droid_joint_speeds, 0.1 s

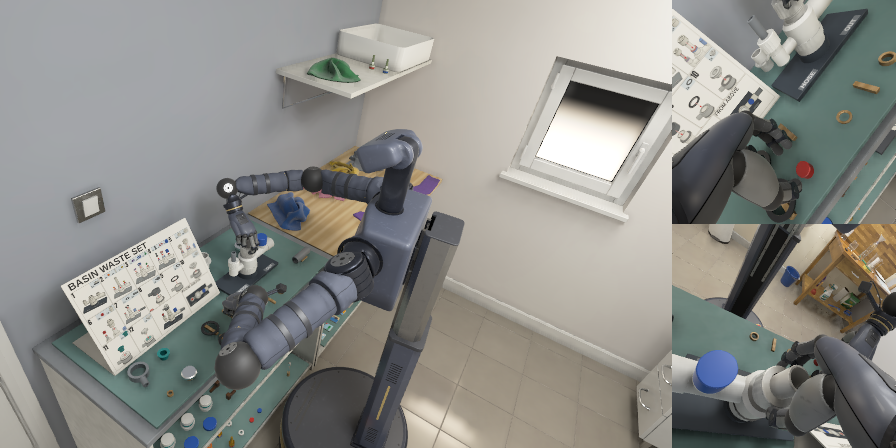R joints 78 12 -84 56 112 -100 -111, 526 -46 157, 0 0 -100, -92 40 0, 46, tips 14 17 124, 24 79 125, 6 77 125, -10 40 64, -21 39 57. L joints 61 68 -97 131 26 -47 56, 397 190 73, 0 0 -100, -87 50 0, 39, tips 15 -20 124, 24 -74 125, 6 -74 126, -10 -40 66, -21 -39 59. Torso joints 724. Base. Camera -96 983 1131, 23 -79 -57, -92 -37 14

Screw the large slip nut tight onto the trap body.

[-0.07, 0.74, -0.07, 1.00, 0.13, 1.39, 1.86, 0.68, 0.000, 0.000, 0.000, 0.005, -0.016, -0.012, 0.002, -0.014, -0.006, 0.001, -0.001, -0.023, 0.001, 0.010, -0.013, -0.02, 0.00, -0.01, -0.03, -0.02, 0.04, 0.00, 0.59, 0.000, 0.000, 0.000, 0.000, 0.000, 0.000, 0.000, 0.000, 0.000, 0.000, 0.000, 0.000, 0.000, 0.000, 0.000, 0.009, 0.000, 0.000, 0.00]
